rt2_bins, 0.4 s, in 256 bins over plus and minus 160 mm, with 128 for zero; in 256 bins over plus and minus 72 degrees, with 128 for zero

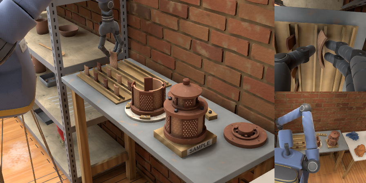R 557 321 101, 5 2 -100, 92 39 5, 20, tips 0 -22 177, 15 21 178, -15 20 178. Base. Camera 332 -1576 826, 16 88 -45, 98 -20 -3

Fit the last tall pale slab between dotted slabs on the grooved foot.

0 128 128 128 128 128 128 226 128 130 128 128 126 128 128 126 128 128 128 128
